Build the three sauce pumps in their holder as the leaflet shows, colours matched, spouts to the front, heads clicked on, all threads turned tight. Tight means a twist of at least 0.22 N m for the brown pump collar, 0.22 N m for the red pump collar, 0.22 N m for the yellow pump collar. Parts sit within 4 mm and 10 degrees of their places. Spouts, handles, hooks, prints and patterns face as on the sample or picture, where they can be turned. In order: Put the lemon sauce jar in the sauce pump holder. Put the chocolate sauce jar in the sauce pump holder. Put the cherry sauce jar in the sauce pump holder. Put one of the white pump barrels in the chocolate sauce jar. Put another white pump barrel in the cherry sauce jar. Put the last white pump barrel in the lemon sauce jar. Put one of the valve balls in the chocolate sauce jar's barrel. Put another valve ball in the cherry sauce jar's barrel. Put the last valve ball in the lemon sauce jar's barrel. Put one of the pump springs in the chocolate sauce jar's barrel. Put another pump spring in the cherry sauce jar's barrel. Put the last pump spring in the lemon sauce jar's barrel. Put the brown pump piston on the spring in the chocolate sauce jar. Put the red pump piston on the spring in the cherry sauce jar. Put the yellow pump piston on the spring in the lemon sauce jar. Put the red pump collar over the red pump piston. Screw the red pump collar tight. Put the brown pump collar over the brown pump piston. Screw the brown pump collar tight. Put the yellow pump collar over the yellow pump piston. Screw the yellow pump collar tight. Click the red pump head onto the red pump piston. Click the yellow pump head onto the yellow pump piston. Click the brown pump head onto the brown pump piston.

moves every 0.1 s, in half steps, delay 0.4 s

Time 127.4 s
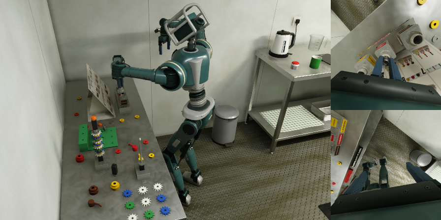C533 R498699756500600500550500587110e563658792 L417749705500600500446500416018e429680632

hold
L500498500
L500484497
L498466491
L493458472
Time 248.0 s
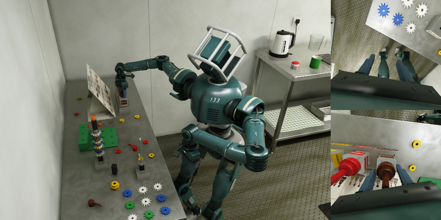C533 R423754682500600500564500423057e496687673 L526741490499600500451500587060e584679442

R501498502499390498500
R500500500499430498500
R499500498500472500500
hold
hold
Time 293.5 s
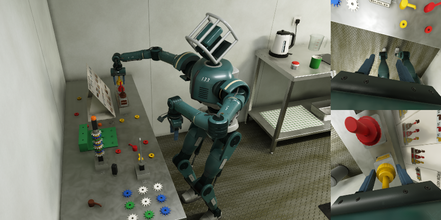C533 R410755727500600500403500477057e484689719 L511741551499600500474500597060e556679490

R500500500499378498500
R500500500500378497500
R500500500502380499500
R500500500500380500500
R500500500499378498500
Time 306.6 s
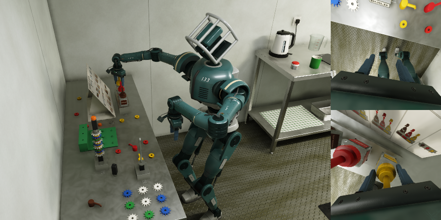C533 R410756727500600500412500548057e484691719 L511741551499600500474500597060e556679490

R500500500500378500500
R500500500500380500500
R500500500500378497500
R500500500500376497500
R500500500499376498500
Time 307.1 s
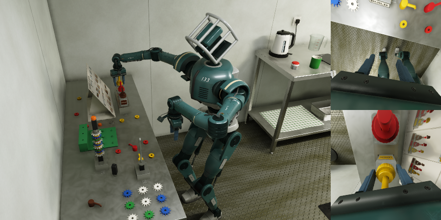C533 R410756727500600500417500445057e484690719 L511741551499600500474500597060e556679490

R500500500499378498500
R500500500499386498500
R500500500500426500500
hold
R500500500500496500500
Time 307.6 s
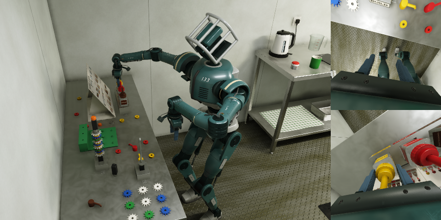C533 R410756727500600500511500401057e484691719 L511741551499600500474500597060e556679490

hold
hold
R500500500500500500483
hold
hold
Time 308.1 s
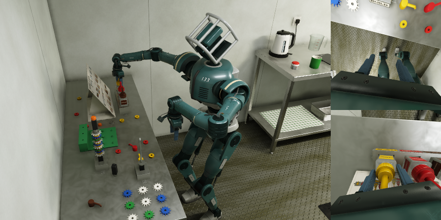C533 R410756727500600500552500414057e484691719 L511741551499600500474500597060e556679490

hold
hold
R500500500500508500500
R500500500500516500490
R500500500500528500500
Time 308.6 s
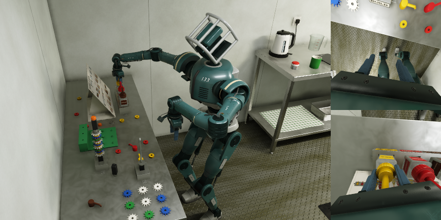C533 R410756727500600500552500414047e484691719 L511741551499600500474500597060e556679490

R500500500500538500500
R500500500500542500500
R500500500500542500500
R500500500501542502500
R500500500501540502500
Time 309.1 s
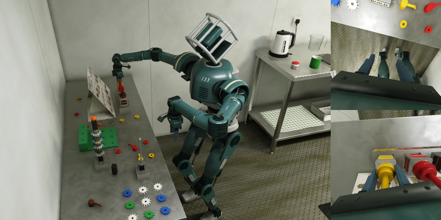C533 R410756727500600500539500408047e484691719 L511741551499600500474500597060e556679490

R500500500500542500500
R500500500500542500500
R500500500500542500500
R500500500501542502500
R500500500501540502500
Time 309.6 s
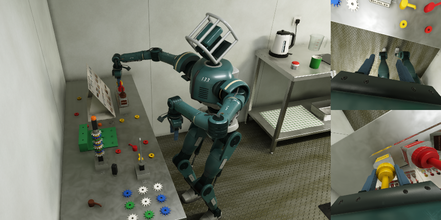C533 R410756727500600500502500400047e484691719 L511741551499600500474500597060e556679490

R500500500500540500500
R500500500500540500500
R500500500500540500500
R500500500501526502500
hold
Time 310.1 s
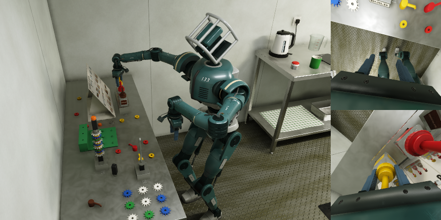C533 R410756727500600500466500406047e484691719 L511741551499600500474500597060e556679490

hold
hold
R500500500500506500500
R500500500500516500500
R500500500500528500500
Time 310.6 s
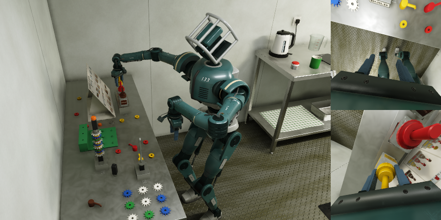C533 R410756727500600500445500416047e484691719 L511741551499600500474500597060e556679490

R500500500500536500500
R500500500500542500500
R500498500500542500500
R500498500500542500500
R500500500500542500500
R500500500501542502500
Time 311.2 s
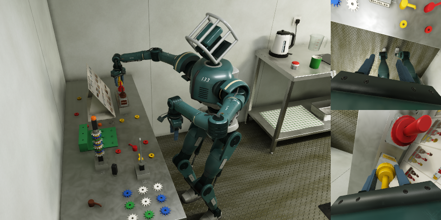C533 R410756727500600500432500427047e484691719 L511741551499600500474500597060e556679490

R500500500503542500500
R500498500500542500500
R500498500500540500500
R501500502500540500500
R501500502500542500500
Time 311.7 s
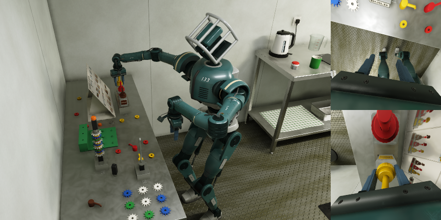C533 R410756727500600499409500458047e484691719 L511741551499600500474500597060e556679490

R500500500500542500500
R500498500502538499500
R500498500502524499500
hold
R503500500500502500500
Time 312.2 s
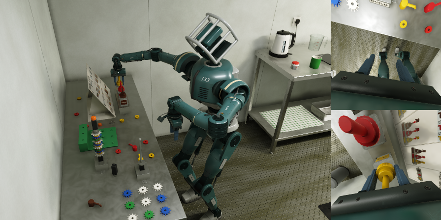C533 R410756727500600499400500493047e484691719 L511741551499600500474500597060e556679490

hold
hold
hold
hold
hold
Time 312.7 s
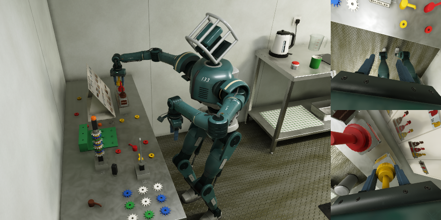C533 R410756727500600499401500512047e484691719 L511741551499600500474500597060e556679490

R503498500
hold
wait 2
R501498502502508499500
R501498502502518499500
R501498502502528499500
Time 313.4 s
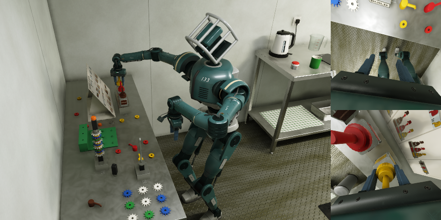C533 R410756727500600499401500512047e484691719 L511741551499600500474500597060e556679490

R502500499500536500500
R502500499500542500500
R502500499502542499500
R500498500502542499500
R501498502500540500500
R503498500500540500500
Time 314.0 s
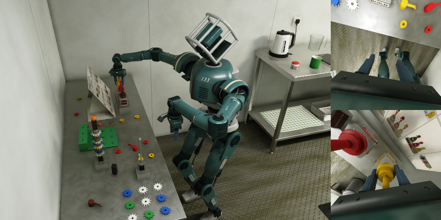C533 R410756727499600500404500530047e485691719 L511741551499600500474500597060e556679490

R503498500500542500500
R500498500500542497500
R500498500499542498500
R502500499500542500500
R503500500500542500500e501494502
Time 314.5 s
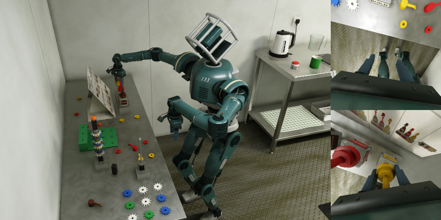C533 R410756727499600500424499565047e485691719 L511741551499600500474500597060e556679490

R503500500502540499500
R500498500502538499500
R502500499502524499500
hold
hold
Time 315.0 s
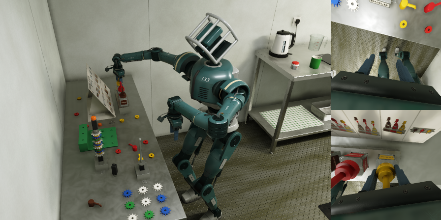C533 R410756727499600500450500587047e485691719 L511741551499600500474500597060e556678490

R501498502499500498510
hold
hold
hold
R499502498500492500500
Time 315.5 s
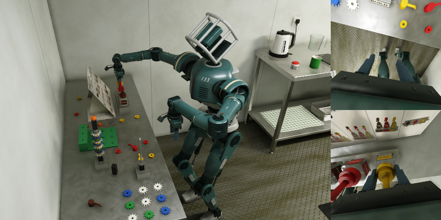C533 R410756727500600500467500594047e484690719 L511741551499600500474500597060e556678490

R500500500500452500500
R500500500500408500500
R500500500500384500500
R500500500499378498500
R500500500500378497500
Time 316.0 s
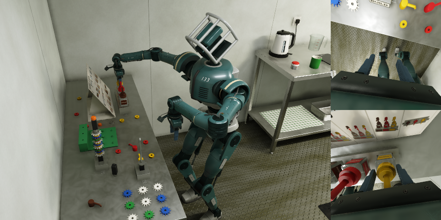C533 R410756727500600500465500594057e484691719 L511741551499600500474500597060e556678490

R499500498500378500500
R499500498500376500500
R500500500499378498500
R500500500500378497500
R500500500499376498500
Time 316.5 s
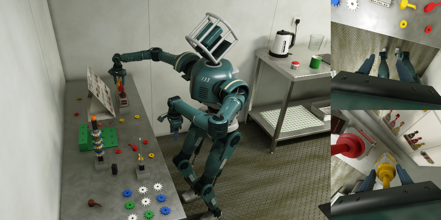C533 R410756727500600500401500515057e484691719 L511741551499600500474500597060e556678490

R501500502500378500500
R501500502500380500500
R500500500499378498500
R499500498499378498500
R499500498500378500500
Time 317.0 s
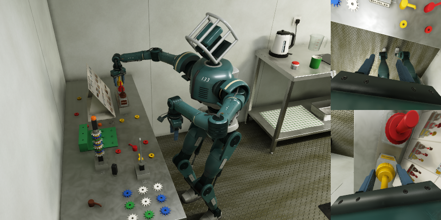C533 R410756727500600500433500426057e484691719 L511741551499600500474500597060e556678490

R500500500500386500500
R500500500500426500500
R500500500500470500500
hold
hold
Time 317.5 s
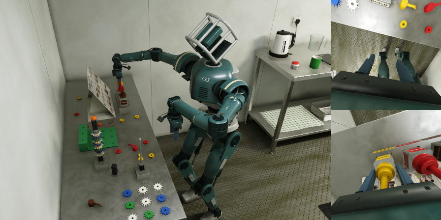C533 R410756727500600500534500406057e484691719 L511741551499600500474500597060e556678490

R501500502502502499483
hold
hold
hold
hold
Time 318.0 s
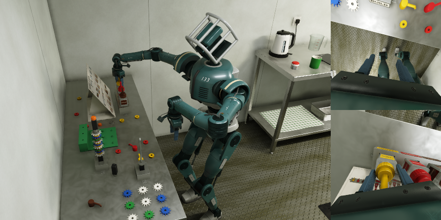C533 R410756727500600500564500423057e485691719 L511741551499600500474500597060e556678490

R500500500500508500500
R500500500500516500490
R500500500498528501500
R500500500498536501500
R500500500500542500500
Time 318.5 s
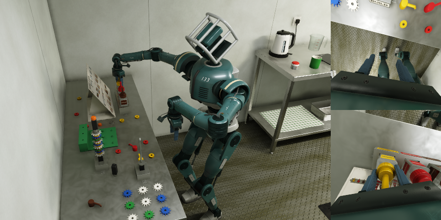C533 R410756727500600500563500422047e484691719 L511741551499600500474500597060e556678490

R499500498500542500500
R499500498500542500500
R500500500500540500500
R500500500500542500500
R500500500501542502500
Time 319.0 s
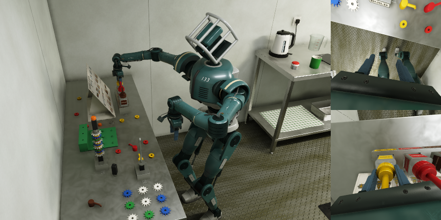C533 R410756727500600500538500407047e484691719 L511741551499600500474500597060e556678490

R502500499501542502500
R500500500500540500500
R500500500500540500500
R500500500500542500500
R500500500500542503500
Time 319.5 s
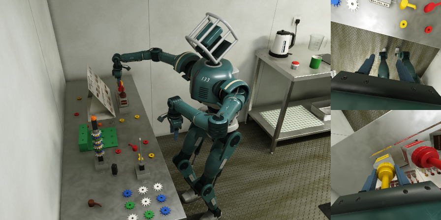C533 R410756727500600500501500400047e484691719 L511741551499600500474500597060e556678490

R500500500500538500500
R500500500500524500500
hold
hold
R500500500500508500500
